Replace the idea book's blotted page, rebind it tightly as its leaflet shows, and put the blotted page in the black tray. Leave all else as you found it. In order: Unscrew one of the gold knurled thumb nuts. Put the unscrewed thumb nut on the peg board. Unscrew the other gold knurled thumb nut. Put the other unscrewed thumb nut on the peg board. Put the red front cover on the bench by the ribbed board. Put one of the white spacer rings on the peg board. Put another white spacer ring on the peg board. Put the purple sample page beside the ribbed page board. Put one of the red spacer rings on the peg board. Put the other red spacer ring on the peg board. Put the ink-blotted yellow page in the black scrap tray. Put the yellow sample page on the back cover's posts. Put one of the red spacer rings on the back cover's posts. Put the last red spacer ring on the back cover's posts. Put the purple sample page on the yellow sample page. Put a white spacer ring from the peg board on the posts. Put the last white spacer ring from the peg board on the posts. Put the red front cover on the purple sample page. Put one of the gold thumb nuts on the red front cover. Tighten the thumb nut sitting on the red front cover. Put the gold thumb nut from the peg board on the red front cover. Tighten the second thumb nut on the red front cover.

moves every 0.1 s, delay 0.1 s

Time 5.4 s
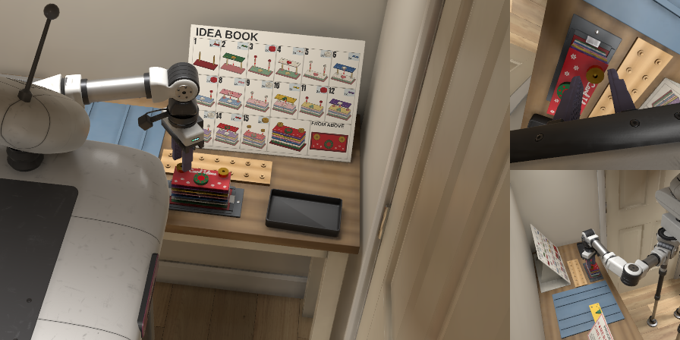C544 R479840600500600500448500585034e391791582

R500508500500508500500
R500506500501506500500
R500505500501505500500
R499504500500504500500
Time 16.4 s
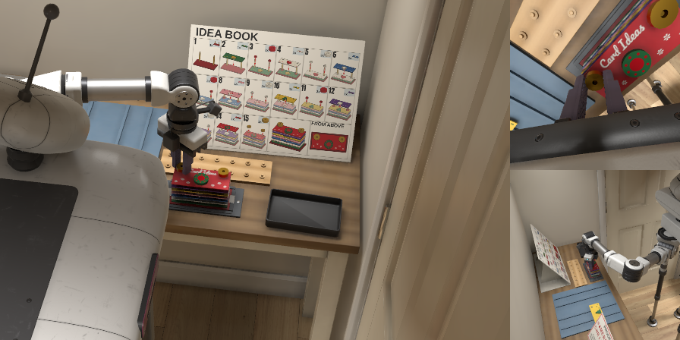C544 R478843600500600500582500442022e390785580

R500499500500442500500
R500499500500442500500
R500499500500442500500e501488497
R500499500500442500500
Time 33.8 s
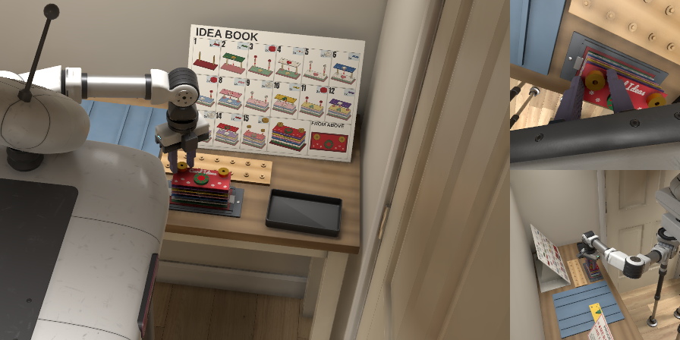C544 R478843600500600500591500541032e391780579

R500501500500558500500
R500500500500558500500
R500500500501558500500
R500500500501558500500
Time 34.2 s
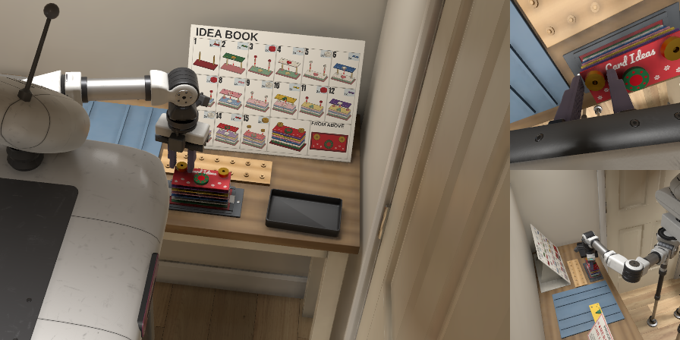C544 R479843600500600500592500462032e390785580

R500501499500559500500e501515503
R500500500500559500500
R500500500500558500500
R500500500500558500500
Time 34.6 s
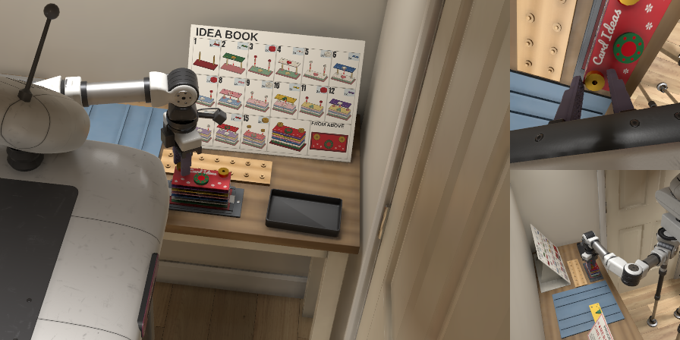C544 R479843600501600500534500406032e390791581

R500500500500558500500
R500500500500558500500
R500500500500558500500
R500500500500558500500
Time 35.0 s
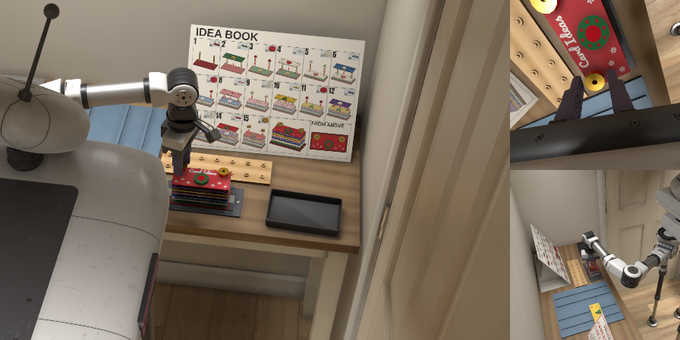C544 R478843600501600500455500411032e390794582

R500500500500558500500
R500500500501559500500
R500500500501559500500
R500500500500558500500
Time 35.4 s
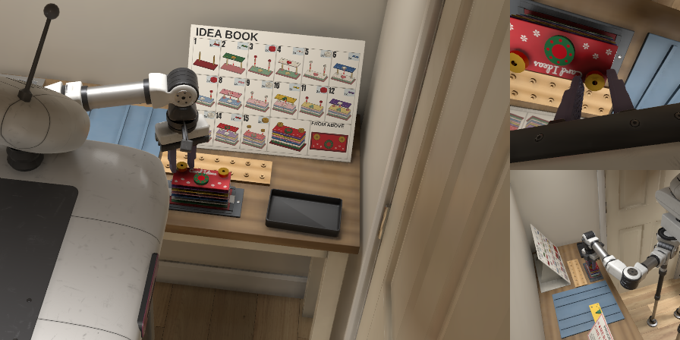C544 R479843600501600500404501473032e391796582

R500500500500558501500e501495500
R500500500500558500500e499492499
R500500500500558500500
R500501500500558500500
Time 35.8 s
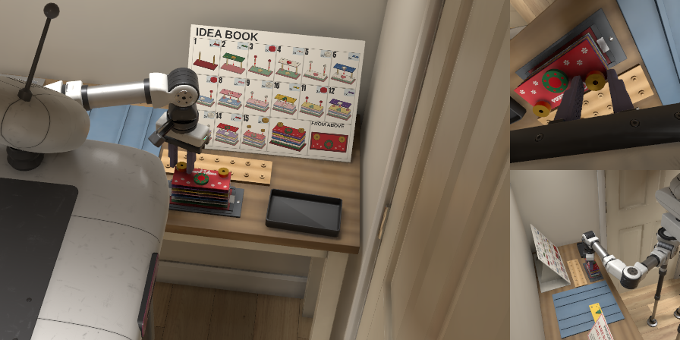C544 R479843600501600500414500552032e391796582

R500500500500555500500
R500500500500536500500
hold
hold
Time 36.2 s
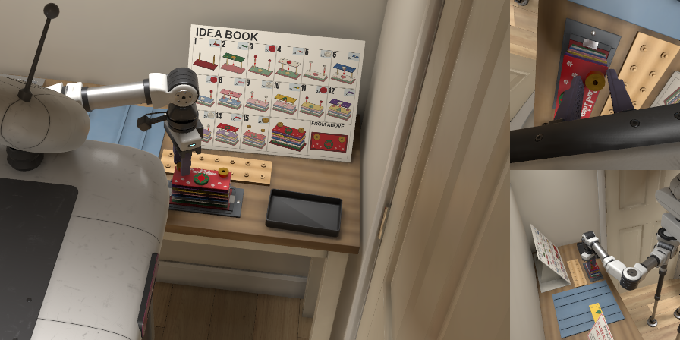C544 R479843600500600500461500592032e391798583

R500500500500500500478
hold
hold
hold
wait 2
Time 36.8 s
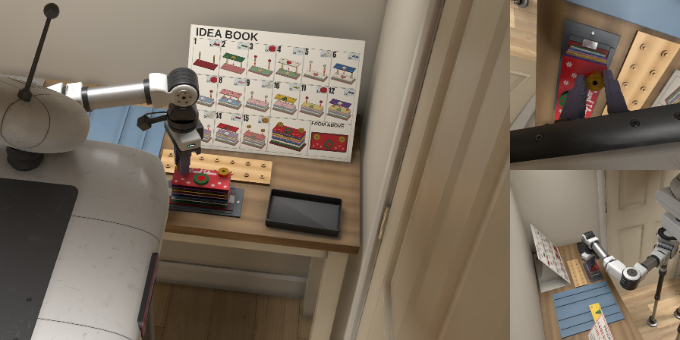C544 R479843600500600500461500592023e391798583

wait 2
R500500500500480500500
R500500500500460500500
R500500500500449500500
R500500500500449500500
